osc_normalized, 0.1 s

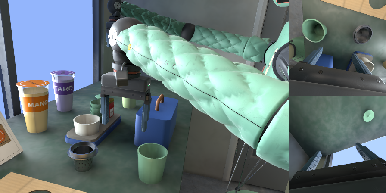R 939 -61 255, 0 0 -100, 0 100 0, 110. L 513 583 108, 1 0 -100, 99 14 1, 94. Camera 285 1015 327, 36 -89 -29, -92 -40 6

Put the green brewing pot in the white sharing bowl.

[0.000, 0.000, 0.000, 0.000, 0.000, 0.000, -1.00, -0.126, 0.043, 0.018, 0.000, 0.000, 0.000, -0.71]
